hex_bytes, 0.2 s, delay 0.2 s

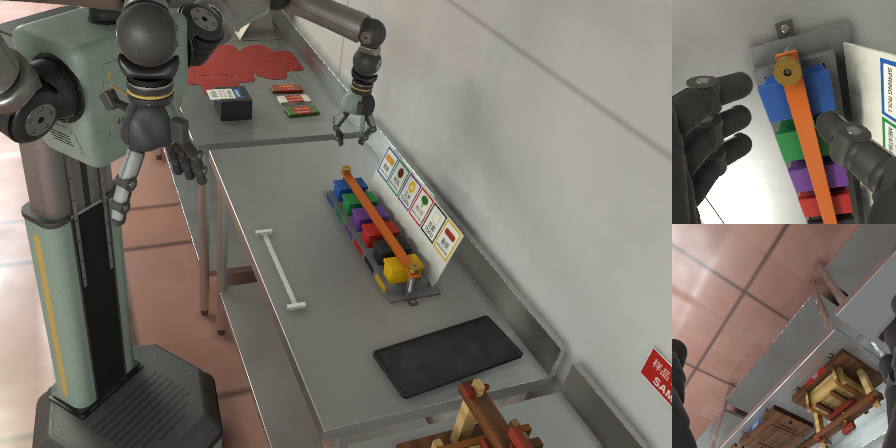R -201 553 815, 0 100 0, 50 0 87, 126, tips 0 -75 145, 23 74 147, 0 74 147, -23 74 147. L 144 907 1694, -6 100 -1, 100 6 1, 42, tips 0 30 144, 23 -28 146, 0 -29 147, -23 -29 147. Base. Camera 1101, 6 58 81, 99 -11 0

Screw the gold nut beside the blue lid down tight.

done
